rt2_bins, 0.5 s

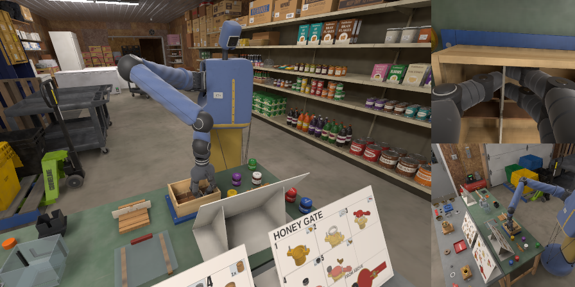R 805 -121 857, 1 -1 -100, 44 -90 1, 0, tips 0 -10 175, 15 9 177, -15 9 177. Base. Camera 1524 -39 1485, -90 -3 -44, -2 100 -2

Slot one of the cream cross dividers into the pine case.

0 128 129 120 132 128 128 255 128 124 130 128 131 130 128 131 130 128 128 128
